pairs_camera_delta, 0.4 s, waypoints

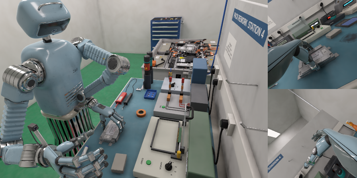R -108 145 433, 84 -42 33, 42 14 -90, 108, tips 16 23 126, 25 155 127, 7 155 127, -11 156 122, -28 156 103. L -132 224 918, 7 94 35, -93 -7 36, 91, tips 21 -48 130, 25 -155 125, 7 -154 126, -11 -154 122, -28 -156 103. Camera 681, -7 -86 -51

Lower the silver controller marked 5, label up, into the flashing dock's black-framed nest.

R: position x=+0 y=+0 z=+0 | L: position x=+5 y=-7 z=-6 rotation rx=-0.6 ry=+0.1 rz=-0.2 grip=-15 thumb thumb_x=+1 thumb_y=-20 thumb_z=-2 index index_x=+0 index_y=+13 index_z=+4 middle middle_x=+0 middle_y=+13 middle_z=+2 ring ring_x=+0 ring_y=+8 ring_z=+3
